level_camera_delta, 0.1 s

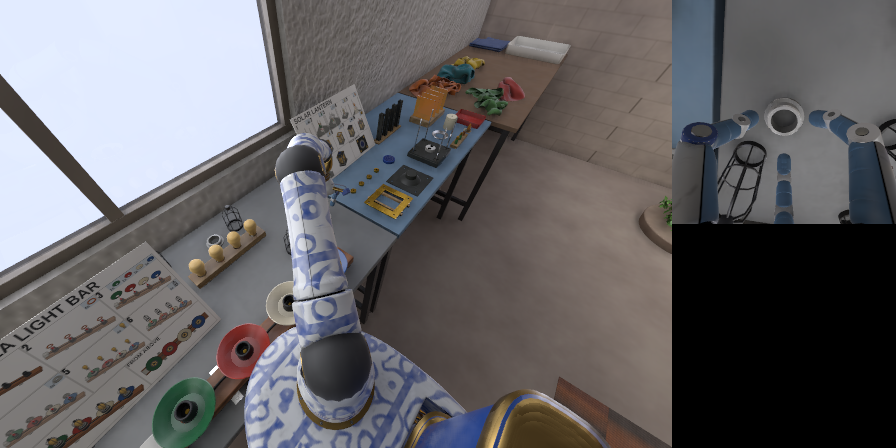R -48 727 708, 0 100 1, -80 1 -60, 65, tips 0 -41 147, 35 20 147, -35 20 147. Base. Camera 1601, 0 76 65, 100 0 0

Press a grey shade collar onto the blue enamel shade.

R498511500500500499501t500500500i500500500m500500500 B500500500
